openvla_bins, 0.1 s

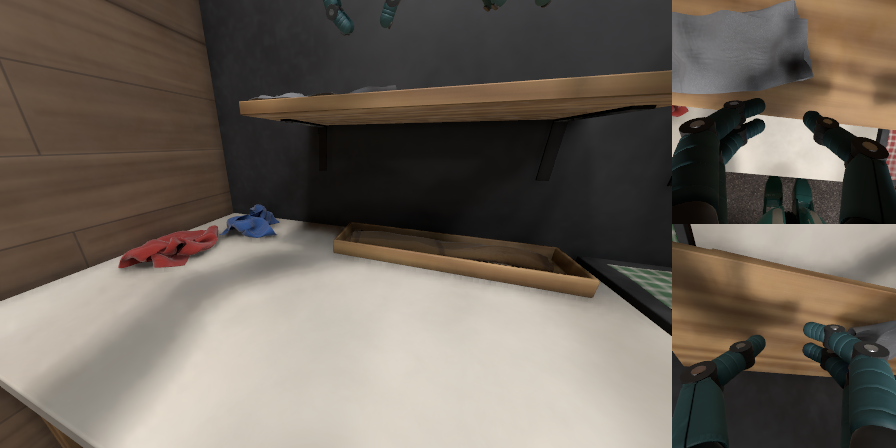R 217 -272 260, 3 76 65, -100 -3 9, 37, tips 0 -27 145, 12 27 146, -12 26 146. L 40 -280 302, 11 77 62, 96 7 -26, 37, tips 0 28 145, 12 -26 146, -12 -27 147. Base. Head 20 20. Camera 252, 0 -94 -34

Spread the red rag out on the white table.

127 134 117 127 118 127 75 128 128 128 128 128 128 128 128 128 117 133 120 126 133 133 75 128 128 128 128 128 128 128 128 128 128 128 128 128 128
